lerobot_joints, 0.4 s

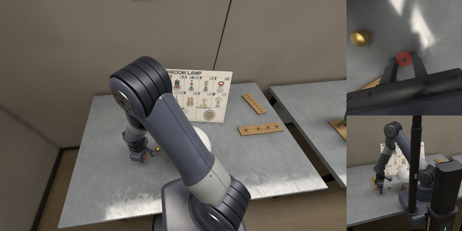R joints -45 49 105 0 26 -26, 325 265 12, 0 0 -100, -95 32 0, 32. Torso joints 512. Base. Head -7 53. Camera 14 145 750, 60 -7 -80, -12 -99 0
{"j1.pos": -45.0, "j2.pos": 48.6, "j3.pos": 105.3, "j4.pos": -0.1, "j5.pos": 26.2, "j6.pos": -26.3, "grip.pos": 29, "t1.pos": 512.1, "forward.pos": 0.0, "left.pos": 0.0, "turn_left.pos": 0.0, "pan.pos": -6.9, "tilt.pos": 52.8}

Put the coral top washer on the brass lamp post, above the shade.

{"j1.pos": -44.8, "j2.pos": 46.4, "j3.pos": 106.0, "j4.pos": 0.3, "j5.pos": 27.8, "j6.pos": -26.8, "grip.pos": 0, "t1.pos": 512.0, "forward.pos": 0.0, "left.pos": 0.0, "turn_left.pos": 0.0, "pan.pos": -7.0, "tilt.pos": 52.7}
